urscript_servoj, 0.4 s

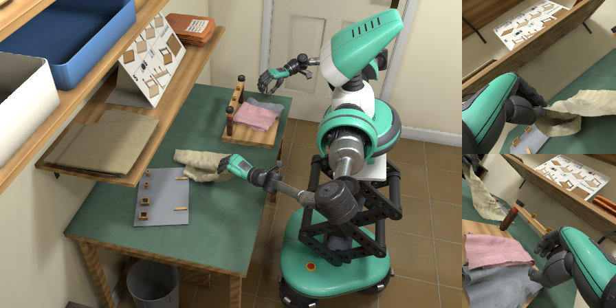R joints -52 59 49 122 -42 34 104, 419 -325 123, 44 38 -82, 62 53 58, 29, tips 15 25 124, 21 69 125, 4 69 125, -12 70 122, -27 71 109. L joints 22 98 -48 138 -59 -36 134, 472 228 143, 68 -26 -68, -63 25 -73, 0, tips 14 -38 125, 20 -51 126, 4 -47 126, -13 -47 122, -28 -49 109. Torso joints 197. Base. Camera 165 1366 1286, 18 -72 -67, -97 -25 0
servoj([-0.9146, 1.0309, 0.8466, 2.1374, -0.7382, 0.5901, 1.8158]) # right
rq_move(177) # right
set_thumb([0.015, 0.025, 0.124]) # right
set_index([0.021, 0.069, 0.125]) # right
set_middle([0.004, 0.069, 0.125]) # right
set_ring([-0.012, 0.070, 0.122]) # right
set_little([-0.027, 0.071, 0.109]) # right
servoj([0.3860, 1.7151, -0.8442, 2.4068, -1.0308, -0.6332, 2.3462]) # left
rq_move(255) # left
set_thumb([0.014, -0.038, 0.125]) # left
set_index([0.020, -0.051, 0.126]) # left
set_middle([0.004, -0.047, 0.126]) # left
set_ring([-0.013, -0.047, 0.122]) # left
set_little([-0.028, -0.049, 0.109]) # left
set_torso([0.197])
set_base([0.000, 0.000, 0.0000])

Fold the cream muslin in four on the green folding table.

set_thumb([0.015, 0.024, 0.124]) # right
set_middle([0.004, 0.070, 0.125]) # right
servoj([0.3506, 1.7424, -0.9227, 2.3764, -1.2132, -0.7025, 2.4835]) # left
set_thumb([0.018, -0.062, 0.116]) # left
set_index([0.020, -0.037, 0.121]) # left
set_middle([0.005, -0.042, 0.123]) # left
set_ring([-0.013, -0.048, 0.122]) # left
